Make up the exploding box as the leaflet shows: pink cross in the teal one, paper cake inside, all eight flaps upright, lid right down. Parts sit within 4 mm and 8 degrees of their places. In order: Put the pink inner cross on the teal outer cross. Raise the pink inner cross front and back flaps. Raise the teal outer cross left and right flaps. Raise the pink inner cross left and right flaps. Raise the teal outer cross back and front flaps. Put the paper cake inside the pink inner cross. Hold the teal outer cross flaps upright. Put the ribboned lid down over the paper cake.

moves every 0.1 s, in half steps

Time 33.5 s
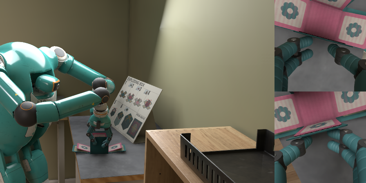C512 R465637609495595530600507494023t500479646i512519647m488519647e404592553 L462638635504592461406491468023t500521645i512480647m488481647e461598731

R495512525515500501500 L505512475473500496500
R497516522516500503500i500501500 L503516478476500497500
R499516517515500501500 L501516483480500498500t500499500
R497514511511500501500i500501500 L501512489489500497500
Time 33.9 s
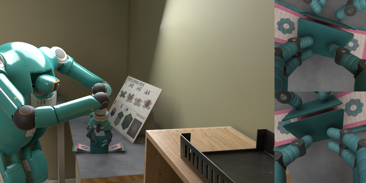C512 R464639614494592539599509495022t500480645i512518647m488519647e402596555 L463640631506585447406488469023t500521645i512481646m488481647e456604735

L500508494496500499500
R497508505 L501506496498500501500
Ri500501501
L501504496
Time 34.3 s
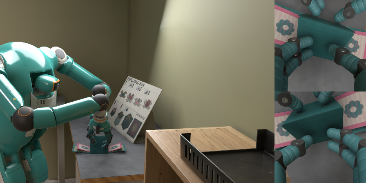C512 R464640615494590542599509494022t500480645i512518645m488519647e401597555 L463641630507582444406487469022t500520645i512481646m488481647e455604736

Ri500502502 Li500500501
R499502503496498501500 L500500500503500501500
R499496496492498501500 L500494506509500501500
R501490485485498501500 L499488515520500502500
R505484471480500498500 L496484527530502503500
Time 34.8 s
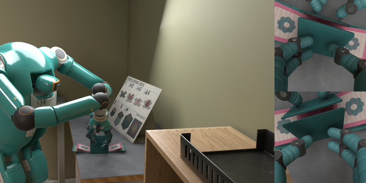C512 R464639614494592539599509494022t500480645i512520647m488519647e402595554 L463640631506585447406488469022t500520645i512481647m488481647e458602734

R507488462473500496500 L495490537537502505500
R507500456469500495500 L495498544540500506500
R507510449465500497500i500499499 L493508551542500505500
R507518445463500495500 L493520555542500505500
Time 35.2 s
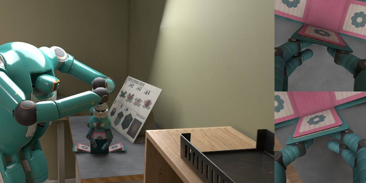C512 R466639603497599516600504493023t500480645i512520647m488519647e404590553 L462639641503597476406495467022t500520645i512481647m488481647e463596729

R506506448472500497500 L493520544535500505500
R505478456487500498500 L498510520527500504500
R502450468496504499500 L501502502518500503500
R495434485500510500500
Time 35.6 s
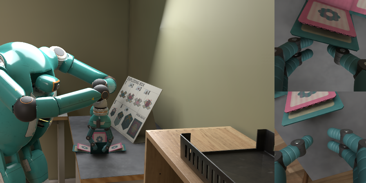C512 R467635593499600503600501491022t500480645i512519646m488519647e404585550 L461642648500600496406499466022t500520645i512481647m488481647e465593723

R488442502500520500500e504468486
R480470517500528500500e502472487
R478496522499534503500e498488492
R476504523501536502500e496504499
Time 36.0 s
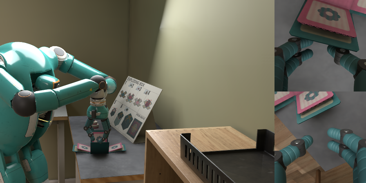C512 R463627595500600502596501472022t500480645i512519646m488519647e405580547 L461642648500600497406499466022t500520645i512481647m488481647e465594723

R474508523501536502500e494512500 L500500500
R474508523500536500500e496508499
R476506523498536501500e499496496
R478506522498536501500e499494496
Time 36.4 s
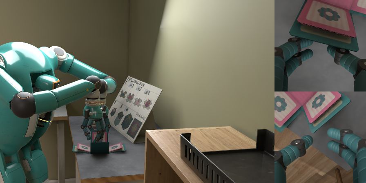C512 R457629600500600502585501447022t500480645i512519646m488519647e404581547 L461642648500600497406499466022t500520645i512481647m488481647e465593723

R476508523500536500500e497504499 L499488509
R475506521500536500500 L497468524
R475506521501536502500 L499448528500504500500e516456524
R476506523501536502500e499510504 L505434515500512500500e525430513
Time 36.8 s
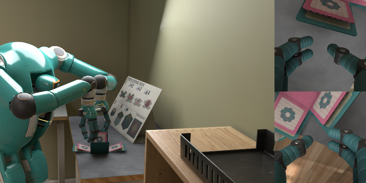C512 R452630605500600502567501426022t500480645i512519646m488519647e403583547 L460635651500600497406499467022t500520645i512481647m488481647e467589726

R476508523500536500500e503496501 L514444498502522499500e522442495
R476508523500536500500e503494501 L522472484502530499500
R476508523500536500500e501506504 L525498479501534502500
R474506523500536500500 L528506476500536500500
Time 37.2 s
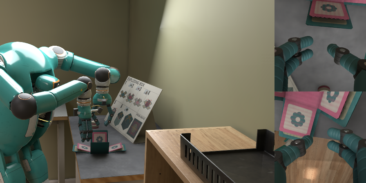C512 R447632610500600501545501411022t500480645i512519646m488519647e403583548 L465628649499600497401499487022t500520645i512481647m488481647e470581724

R476506523499536503500 L528506476500536500500
R476506523499536503500 L528506476502538499500
R476506523500536500500 L526506477501538497500
R476508523500536500500 L526508477499536498500
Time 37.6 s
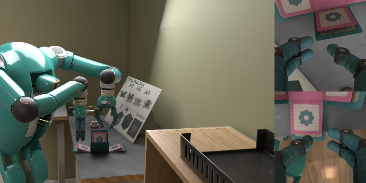C512 R441633615500600501519501402022t500480645i512519646m488519647e403587550 L471629644499600498401499515022t500520645i512481647m488481647e471579719

R473508521498536501500 L528506476500536500500
R475506521498536501500 L528508476500536500500
R479506519500532500500 L526506477499536498500
R484506516500524500500 L526506477499538498500
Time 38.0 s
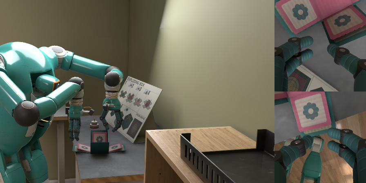C512 R436634619500600500493500400022t500480645i512519646m488519647e403592553 L476631639499600498409500541022t500520645i512481647m488481647e472578714

R489502510500514500500 L528506476500538500500
L528508476500536500500
L526508477499536498500
L526508477501536497500
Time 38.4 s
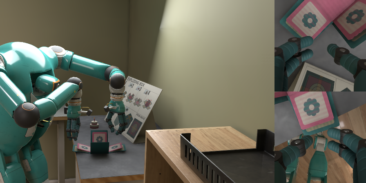C512 R435634620500600500487500401022t500480645i512519646m488519647e403593553 L482633634499600499424500565022t500520645i512481647m488481647e472577708

L528506476501536497500
L528506476500536500500
L527506479500536500500
L526506477499538498500
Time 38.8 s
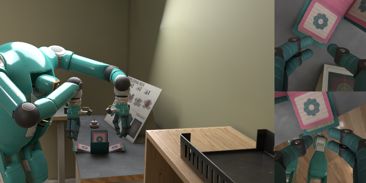C512 R435634620500600500487500401022t500480645i512519646m488519647e403593553 L488634629499600500441499581022t500520645i512481647m488481647e472576701

L523506480499532498500
L518504484500524500500
L511502490500516500500
hold
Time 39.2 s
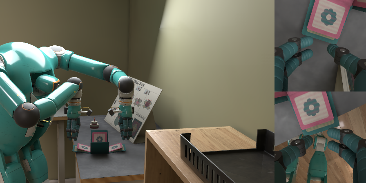C512 R435634620500600500487500401022t500480645i512519646m488519647e403593553 L492635625499600500461500592022t500520645i512481647m488481647e471575696

hold
hold
R496510501 L505510503499500498500
R490522503 L508522506
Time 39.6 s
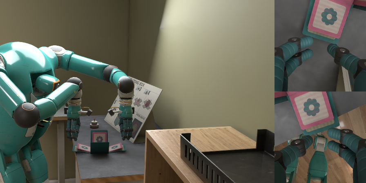C512 R434635620500600500487500401022t500480645i512519646m488519647e403593553 L493636625500600500462500593022t500520645i512481647m488481647e471575697

R488532502500498500500 L511534507
R488534502 L511536507499502498500
R492532501500498500500 L508536506e498510501
R496528501 L503532503
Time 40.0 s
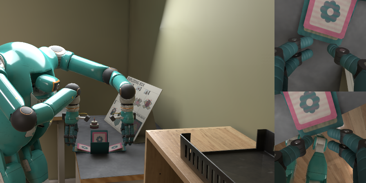C512 R432642621500600500488500401022t500480645i512519646m488519647e400597553 L495643627500600500463500593022t500520645i512481647m488481647e470578697

R503522501 L498524501
R503518501 L496518499
R504510501 L496508499
R506504500 L494504500
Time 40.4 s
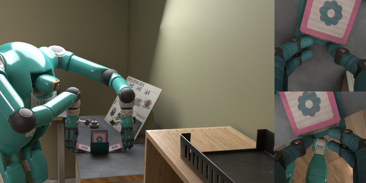C512 R433646621500600500488500401022t500480645i512519646m488519647e399599554 L494647627501600500463501593022t500520645i512481647m488481647e470580697

R506500500 L492502501
R506500500 L494500500
R504500501 L496500499
R503498501 L497498499
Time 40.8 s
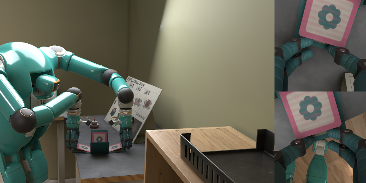C512 R434646621500600500488500401022t500480645i512519646m488519647e400598554 L493647627501600500463501593022t500520645i512481647m488481647e470580698

R504490501 L494490500t500501500
R509482501500498500500t500500501e513484500 L489482499
R513478502 L487478498500502500500
R515480501 L486480496
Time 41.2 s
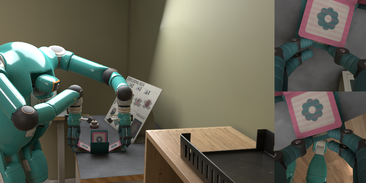C512 R435643621500600500489500401022t500480645i512519646m488519647e402596554 L492645627501600500463501593021t500519645i512481647m488481647e470579698

R515482501501498496500 L485482494501502504500
R516484499501498491500t500499500 L484484495501502508500
R518488498500498487500 L482488495498504513500t500501501
R519490500501496483500t500499500 L482490497497504518500
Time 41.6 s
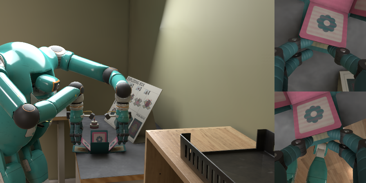C512 R439639621506600501491501400022t500480646i512519646m488519647e403594554 L488640626495600499466499594022t500520645i512481647m488481647e471578698

R521492501502496480500t500499500 L480492498497502522500
R523494501503498476500 L477494495497502524500
R526498502503500472500 L473496496497500522500
R526502502506500467500 L472498497498500520500
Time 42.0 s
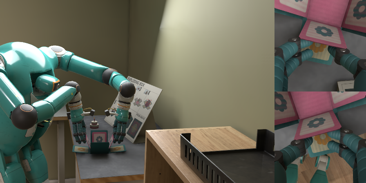C512 R444638622520598503493504400023t500479646i512519646m488519647e401594552 L483639625480598498467496594023t500521646i512481647m488481647e470579697

R524506503505500465500e469526489 L473502496499500517500
R520508502504500467500e461542498 L475504495498500513500
R520508502502500468500e457552503 L478506497497500511500t500499499i500500499
R518508503503498470500e453552505 L480506498499500509500
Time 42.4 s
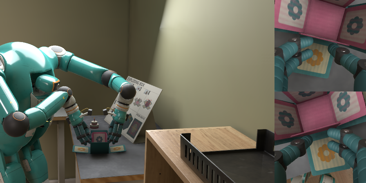C512 R450639622547588506495510401023t500479646i512519646m488519647e393602551 L477640624468595496468494594023t500521646i512481647m488481647e469582696

R516512503504498473500t500501500e452550507 L480510498501500508500
R516514503503500478500e455546510 L483510499501500508500
R511512503502500487500e468536512 L487510500
R506508500e482522510 L492508501
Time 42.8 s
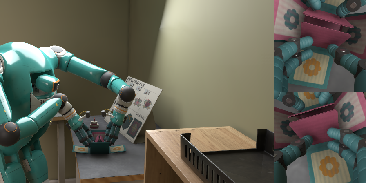C512 R454641623560580509497513401022t500480646i512519646m488519647e384612553 L473641624463593496468492594022t500520645i512481646m488481647e468584696

R504504499499500498500e494510506
R502502499 Li500500501
hold
Rt500499500i500500501
R500500500 L499500498
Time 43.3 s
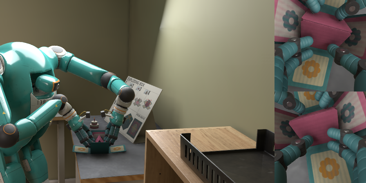C512 R454641623560579509497513401022t500480646i512519646m488519647e383613554 L472642624463593496468492594022t500520645i512481647m488481647e468584696

R496496499499500504500e499504504 L504498499
R489492499499500509500e499508511 L510494499499500498500
R480490498499500521500e511508520 L521490501499500492500
R474490498496500533500 L528494503500500487500
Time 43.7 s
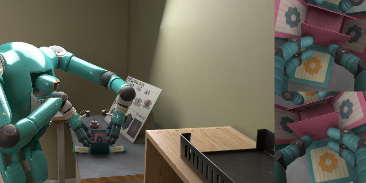C512 R451640623554584508496512401023t500479646i512519647m488519647e384614556 L475641624466594496468493594022t500520645i512481647m488481647e469583696

R472496497496500539500 L533500504501500485500
R469502495494500540500e539478510 L537506505502500480500
R460512494494502540500e532480507 L542514505503500472500
R456516495494502540500 L544518505504500467500
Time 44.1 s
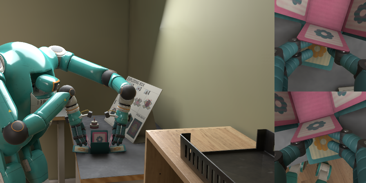C512 R443641622528596504493506400023t500479646i512519647m488519647e391611558 L483642625481598497467496594022t500520645i512481647m488481647e469580696

R461512496497502535500t500501500 L539514504503498476500
R467504496497502528500e515488501 L537506503502496487500
R458504495497504522500e513474483 L544504505503496489500
R451504493499506515500e507468470 L550506505501496489500
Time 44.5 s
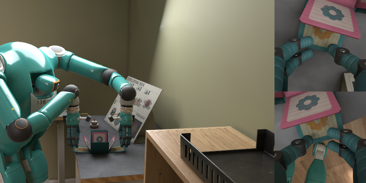C512 R434643620506600501491501400022t500480646i512519647m488519647e394609558 L493644626494600499465499594022t500520645i512481647m488481647e470579696

R458512493499504511500e499476471 L542514505501496489500
R473520496501502508500e493492485 L527520504501498491500
R487524498499502504500e490504495 L513524502501498496500
R497524499 L503524501
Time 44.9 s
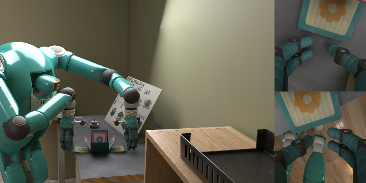C512 R427646619500600500488500401022t500480646i512519647m488519647e393606554 L499648627500600500463500593022t500520645i512481647m488481647e469580694

R506514500 L493514498
R509504503 L489506497
R509500503 L489506499i500499500m500499500
R509498501 L490504501
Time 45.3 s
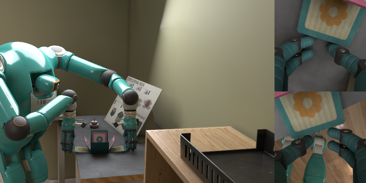C512 R429648620500600500488500401022t500480646i512519647m488519647e393607555 L498649626500600499463501593021t500520645i512482647m488482647e469581695

R508488499 L490494501t500501501
R508476499 L489480499m500499500
R511472503t500499500 L489472497
R513472502500498500500 L487474498500502500500
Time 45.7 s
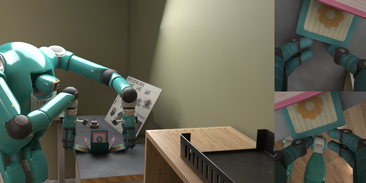C512 R430644620500600500489500401021t500481645i512519647m488519647e395605556 L497646626500600500463500593021t500519645i512481647m488481647e470579696

R515474501e519478500 L483476499t500502501e506484506
R518476503t500498500e522472497 L480476498501502502500
R521480501499500498500e524470496 L478480497501504502500
R521484501501498497500t500497501e520472498 L478484497t500503500
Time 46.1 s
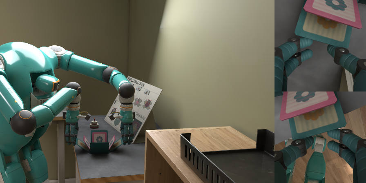C512 R433640620500600500490500401021t500481645i512519647m488519647e400600555 L494641626500600500464500593022t500519646i512480647m488481647e471577697

R521486501501496496500 L479484499499504504500
R521486501501496491500 L480484496497504509500
R525488505501498485500 L476490497497502518500
R527490504502500480500 L472492497499500521500
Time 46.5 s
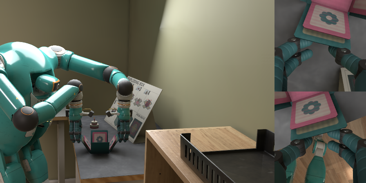C512 R438636621507600501493501400023t500479646i512519647m488519647e402597555 L488638625493600499467499594024t500522646i512480647m488481647e471576697

R530494503504500473500 L467494496498500520500t500500501
R533500504505500469500 L467498496497500518500t500499500
R528504503504500467500e476520491 L470500497497500518500
R524506503503500465500t500501500e469526489 L472504497497500518500
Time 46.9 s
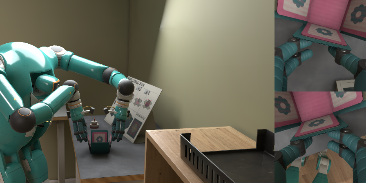C512 R446636622528596504493506400023t500479646i512519647m488519647e399599553 L481637624479598497467496594023t500521646i512480647m488481647e470578697

R524508503503500465500e467524488 L474506498499500515500
R524510503504498467500i500500499e465532495 L476506497499500511500
R522512503505498469500e456544502 L476508497499500511500i500501500
R518514503504500473500e454550509 L478512497499500511500
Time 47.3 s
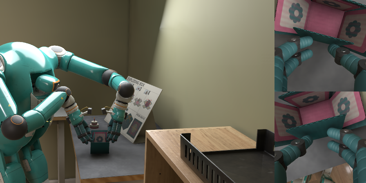C512 R451638623550586508496511401022t500480646i512519646m488519647e391606552 L475638624470595496467494594023t500521646i512480647m488481647e470581697

R513510502503500482500e463538510 L484508497499500509500
R509510501501500489500e476526510 L491506499
Re489512506 L496504501
L498504501501500502500
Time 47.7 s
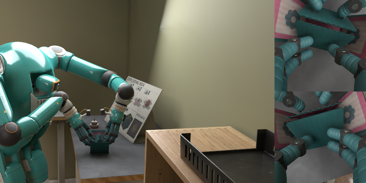C512 R454639623558581509497513401022t500480646i512519646m488519647e385612554 L473639623466594495468493594023t500521646i512481647m488481647e469582697

hold
hold
R491496499499500509500i500500501e502506508 L509496501500502494500
R482490497497500518500e512502511 L518490503501502489500
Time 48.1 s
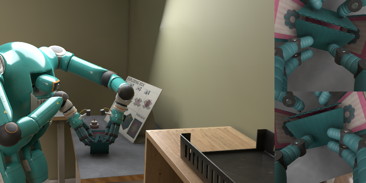C512 R453639623556582508496512401022t500480646i512519646m488519647e385612555 L473639624467594496468493595023t500521646i512481647m488481647e469582697

R474488498497500528500i500501501 L527490504502500487500
R470490497495500535500 L533494504501500485500
R465498495496500539500 L541500503502500480500
R458504495497500541500 L546508504503500476500
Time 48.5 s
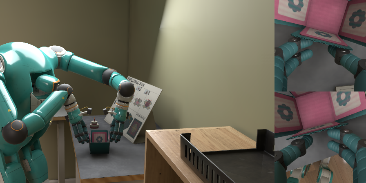C512 R446637622535593505494508400022t500480646i512519647m488519647e391610557 L481638625478598497468496594023t500521646i512481647m488481647e470579697

R452514495494500540500 L548516505503500472500
R454518494493500538500e518488505 L550516505503500472500
R470510497495500531500e525472494 L546494504502500480500
R489500497497502524500e529464493 L538464507
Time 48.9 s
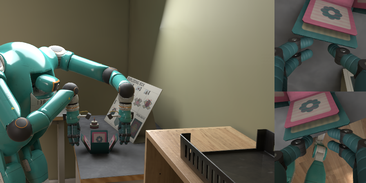C512 R436640621509600501493502400022t500480646i512519647m488519647e395608558 L492640626496600499467499595023t500521646i512481647m488481647e471577697

R496494499e521470493 L525438513499494498500
R494492500499500504500e511480490 L513426521496488501500
R491490499e507482489 L498444534495480504500
R491490499e505482488 L490470547494472506500
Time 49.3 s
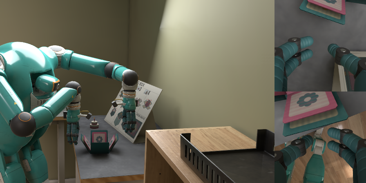C512 R434639620503600500493500400022t500480646i512519647m488519647e399602556 L495627630496600497459502591023t500521646i512481647m488481647e473571702

R492488501e505482488 L488488554492468509500
R491486499e506480487 L488492554490468509500
R491482499e506480487 L488492552490468508500
R492480501e509478489 L488492552492466507500
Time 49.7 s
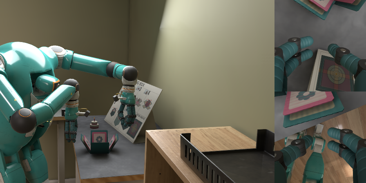C512 R432636620503600500493500400022t500480646i512519647m488519647e400598554 L492624642493599488438505578023t500521646i512481647m488481647e473573719

R494480500e510476491 L488492554492466509500
R496480499e510474491 L488492554490468509500
R498478501e510474492 L488490552490468508500
R498480501e510474492 L488492552492468507500
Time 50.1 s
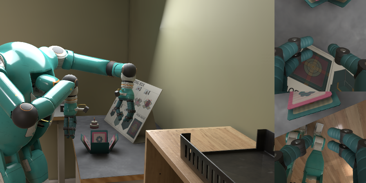C512 R431631620503600500493500400022t500480646i512519647m488519647e402592552 L490622653491597479420505560023t500521646i512481647m488481647e470573735

R498484501e510474491 L488492552492468509500e479490570
R500484500e510474491 L488492554492468509500
R500486500502500499500e508476493 L488492554492466507500
R500488500e506478494 L488492552490468508500
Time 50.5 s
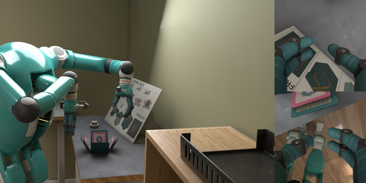C512 R431628620503600500493501400022t500480646i512519647m488519647e404587550 L487620664492596471408504538023t500521646i512481647m488481647e464571750

R498490501 L488492552490468508500
R500490500 L489492550492470507500
R500494500e504488499 L490494541494476506500
R500494500e505482496 L492496528496482506500
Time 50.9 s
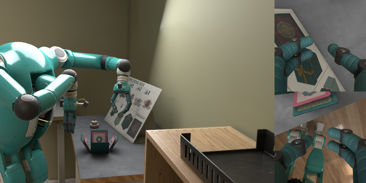C512 R431626620503600501493501400022t500480646i512519647m488519647e405584550 L485618674495593464402502518023t500521646i512481647m488481647e456567763

Re504488499 L496498514
hold
L500500500500500500500
hold
B500500501
